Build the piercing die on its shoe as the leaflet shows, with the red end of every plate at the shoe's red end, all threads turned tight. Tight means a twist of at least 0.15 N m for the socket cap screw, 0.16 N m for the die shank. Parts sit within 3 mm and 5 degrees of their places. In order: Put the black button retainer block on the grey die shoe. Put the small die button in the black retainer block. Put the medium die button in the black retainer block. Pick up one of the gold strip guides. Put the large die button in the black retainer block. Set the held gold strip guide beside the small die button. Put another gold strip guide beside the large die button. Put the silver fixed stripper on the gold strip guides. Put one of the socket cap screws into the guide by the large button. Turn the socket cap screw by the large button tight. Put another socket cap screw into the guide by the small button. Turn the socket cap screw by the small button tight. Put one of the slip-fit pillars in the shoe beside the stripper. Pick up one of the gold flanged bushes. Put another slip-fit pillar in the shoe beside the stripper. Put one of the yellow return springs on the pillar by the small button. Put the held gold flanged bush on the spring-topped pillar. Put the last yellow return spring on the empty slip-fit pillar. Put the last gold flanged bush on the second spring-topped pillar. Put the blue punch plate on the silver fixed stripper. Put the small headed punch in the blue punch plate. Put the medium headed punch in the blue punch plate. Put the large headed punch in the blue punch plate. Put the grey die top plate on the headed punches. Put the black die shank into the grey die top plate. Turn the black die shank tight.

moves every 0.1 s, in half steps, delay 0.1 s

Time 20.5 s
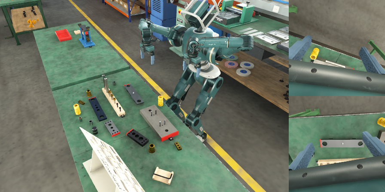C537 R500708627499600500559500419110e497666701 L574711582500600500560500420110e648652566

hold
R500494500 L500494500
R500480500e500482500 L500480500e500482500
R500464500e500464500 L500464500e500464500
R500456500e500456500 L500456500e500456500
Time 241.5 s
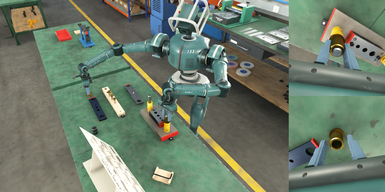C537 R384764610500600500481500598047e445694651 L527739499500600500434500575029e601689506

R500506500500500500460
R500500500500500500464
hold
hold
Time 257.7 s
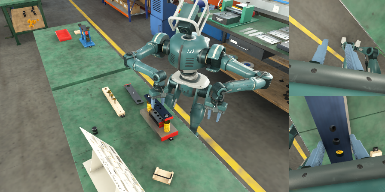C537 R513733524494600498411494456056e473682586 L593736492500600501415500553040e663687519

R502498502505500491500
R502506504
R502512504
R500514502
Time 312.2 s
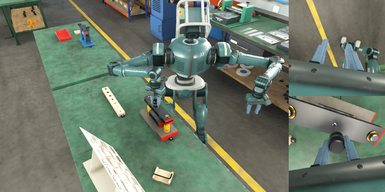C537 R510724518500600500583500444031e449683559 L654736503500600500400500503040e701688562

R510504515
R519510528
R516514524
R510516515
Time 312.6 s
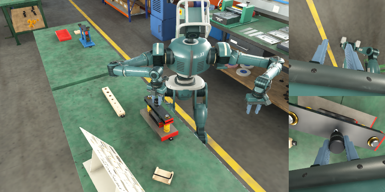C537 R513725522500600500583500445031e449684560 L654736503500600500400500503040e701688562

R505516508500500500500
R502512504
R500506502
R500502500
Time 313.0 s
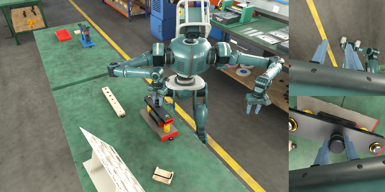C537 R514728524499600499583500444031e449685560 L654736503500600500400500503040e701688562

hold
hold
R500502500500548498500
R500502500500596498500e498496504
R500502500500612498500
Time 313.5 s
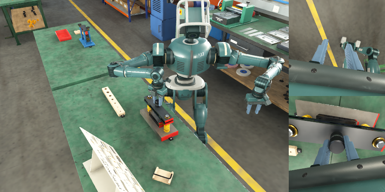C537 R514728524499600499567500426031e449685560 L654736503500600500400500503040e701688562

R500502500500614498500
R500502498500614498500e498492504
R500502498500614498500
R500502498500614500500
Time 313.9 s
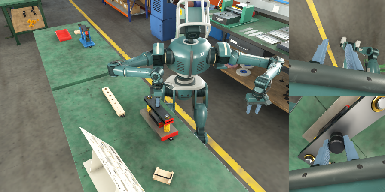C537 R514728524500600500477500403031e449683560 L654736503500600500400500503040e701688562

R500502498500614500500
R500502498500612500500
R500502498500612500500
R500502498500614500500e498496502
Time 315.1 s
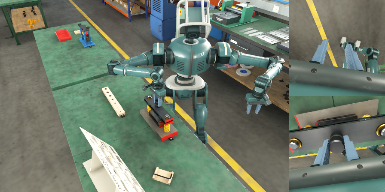C537 R514729524500600500459500591031e449682560 L654736503500600500400500503040e701688562

R498502498500606500500
R498498500500564500500
R498494500500522500500
hold
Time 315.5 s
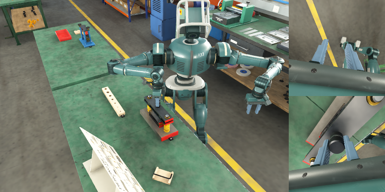C537 R514729524500600499519501598031e449681560 L654736503500600500400500503040e701688562

hold
R500498500500500500500
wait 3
R500500502500500500510
hold
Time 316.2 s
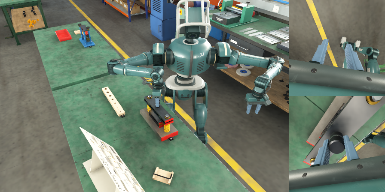C537 R514729524500600499520501598032e449681560 L654736503500600500400500503040e701688562

R500500500
hold
R500500500500496500500
R498502500500462500500
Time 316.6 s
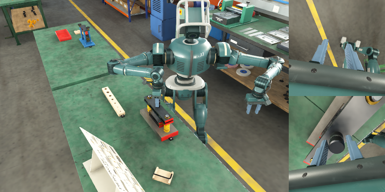C537 R514729524500600499520501598041e449681560 L654736503500600500400500503040e701688562

R498504498500418500500
R498504498500396500500
R500502500500394500500
R500500500500392500500e500500500
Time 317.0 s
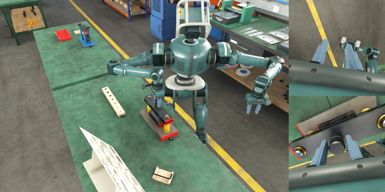C537 R514729523500600500460500592041e449682560 L654736503500600500400500503040e701688562

R500500500500390500500
R500500500500392500500
R500500500500392500500
R500500500500392500500e502500498
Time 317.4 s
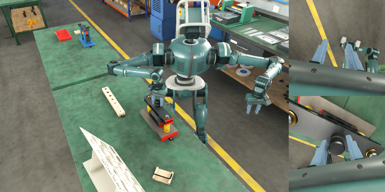C537 R514729524500600500405500532041e449683560 L654736503500600500400500503040e701688562

R500500500500392500500
R500500500500392500500
R500500500500390498500
R500500500500392498500e496500504
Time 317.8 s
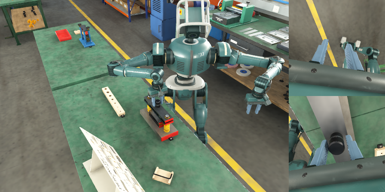C537 R514729524500600500418500443041e449684560 L654736503500600500400500503040e701688562

R498500500498392500500
R500500500498392500500
R500500500500392500500
R500500500500392500500
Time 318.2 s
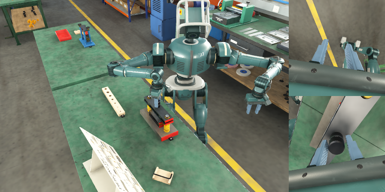C537 R514729524500600499476499403041e449684560 L654736503500600500400500503040e701688562

R500500500500392500500e498498502
R500500500500392500500
R500500500500392500500
R500500500500392500500
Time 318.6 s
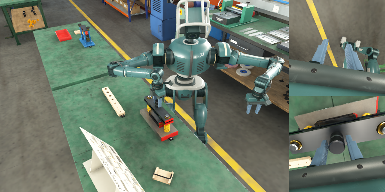C537 R514729524500600499555500417041e449684560 L654736503500600500400500503040e701688562

R500500500500392500500
R500500500500392500500e502500500
R500500500500392500500
R500500500500394500500
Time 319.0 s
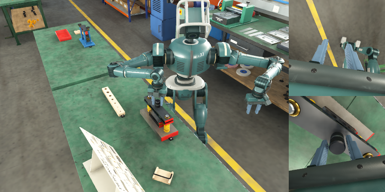C537 R514729524500600500599500485041e449685560 L654736503500600500400500503040e701688562

R500500500500396500460
R500500500500428500500
R500500500500472500500
hold
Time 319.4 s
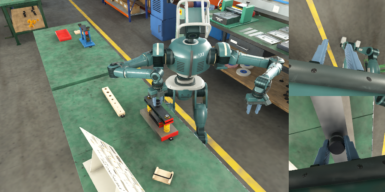C537 R514729524500600499589500546032e449686560 L654736503500600500400500503040e701688562

R498500500500504500500
R498500500500538500500e498494500
R498500500502582500500
R498500500502604500500
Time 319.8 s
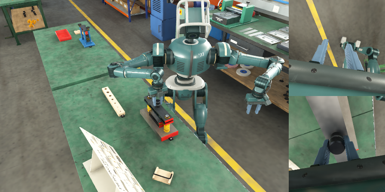C537 R514729524500600499596500527032e449686560 L654736503500600500400500503040e701688562

R498500500500610500500e500492504
R498500500502610500500
R498500500502610500500
R498500500500610500500
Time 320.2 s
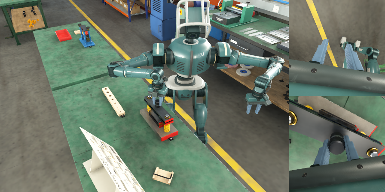C537 R514729524500600499585500447032e449685560 L654736503500600500400500503040e701688562

R498500500500608500500
R498500500502608500500e502494500
R500500500502608500500
R500500500500610500500
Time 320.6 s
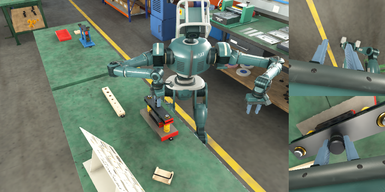C537 R514729524500600499519500402032e449684560 L654736503500600500400500503040e701688562

R500500500500610500500
R500500500500610500500e498494502
R500500498500608500500
R500500498500606500500
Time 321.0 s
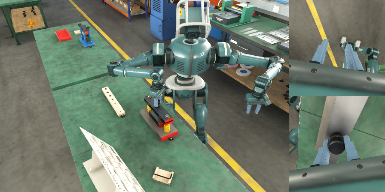C537 R514729524500600500440499420032e449684560 L654736503500600500400500503040e701688562

R498500498500608500500
R498500498500610500500e496494504
R500500498500608500500
R500500498500608500500
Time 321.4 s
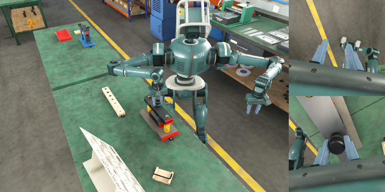C537 R514729524500600500401500490032e449683560 L654736503500600500400500503040e701688562

R498500498500608500500
R498500498500608500500
R498500498500608500500e496492504
R498500498500610500500
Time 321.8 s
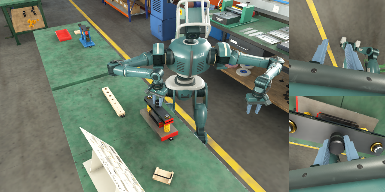C537 R514729524500600500432500573032e449682560 L654736503500600500400500503040e701688562

R498500498500610500500
R498500498500608500500
R498500498500604500500
R498500500500572500500
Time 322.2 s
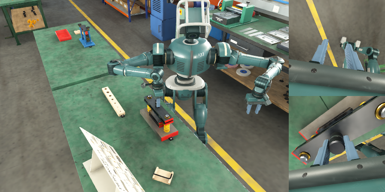C537 R514729524500600500507500600032e449682560 L654736503500600500400500503040e701688562

R498500500500528500500
hold
hold
R498500500500500500510
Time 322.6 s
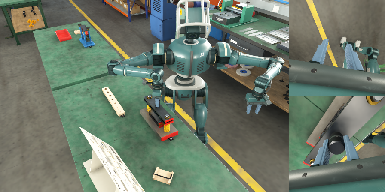C537 R514729524500600500520500598032e449682560 L654736503500600500400500503040e701688562

hold
hold
hold
R500500500500482500500
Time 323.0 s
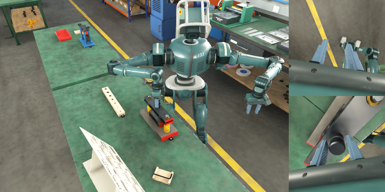C537 R514729524500600500520500598042e449682561 L654736503500600500400500503040e701688562

R500498500500440500500e500496500
R500498498500404500500
R500500498500392500500
R500500500500392500500
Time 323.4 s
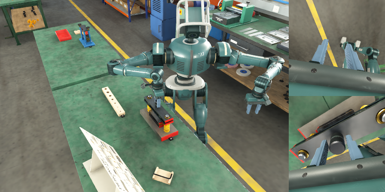C537 R514729523500600500470500595042e449682560 L654736503500600500400500503040e701687562

R500500500500392500500e500500500
R502500500500390500500
R502500500500390498500
R500500502500392498500
